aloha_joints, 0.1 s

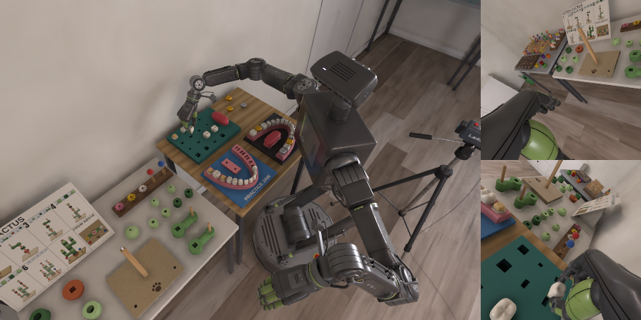R joints 67 63 -68 78 103 -59 -40, 541 -357 101, 0 1 -100, 69 73 1, 10, tips 15 30 124, 15 66 125, 7 44 64, -10 41 58, -21 40 52. L joints -23 78 68 112 87 -100 10, 334 486 327, 0 0 -100, -100 0 0, 96, tips 15 12 123, 21 -106 124, 4 -106 125, -13 -107 122, -28 -104 102. Torso joints 402. Base. Camera 487 647 1124, -12 -59 -80, -98 18 1
[-0.398, 1.356, 1.190, 1.950, 1.521, -1.737, 0.181, 1.00, 0.015, 0.012, 0.123, 0.021, -0.106, 0.124, 0.004, -0.106, 0.125, -0.013, -0.107, 0.122, -0.028, -0.104, 0.102, 1.171, 1.100, -1.191, 1.364, 1.801, -1.028, -0.700, 0.10, 0.015, 0.030, 0.124, 0.015, 0.066, 0.125, 0.007, 0.044, 0.064, -0.010, 0.041, 0.058, -0.021, 0.040, 0.052, 0.402, 0.000, 0.000, 0.000]

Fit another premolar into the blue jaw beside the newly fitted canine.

[-0.398, 1.356, 1.190, 1.950, 1.521, -1.737, 0.181, 1.00, 0.015, 0.012, 0.123, 0.021, -0.106, 0.124, 0.004, -0.106, 0.125, -0.013, -0.107, 0.122, -0.028, -0.104, 0.102, 1.174, 1.094, -1.156, 1.399, 1.889, -1.169, -0.908, 0.00, 0.015, 0.037, 0.122, 0.016, 0.059, 0.123, 0.007, 0.045, 0.063, -0.010, 0.043, 0.057, -0.021, 0.041, 0.051, 0.402, 0.000, 0.000, 0.000]
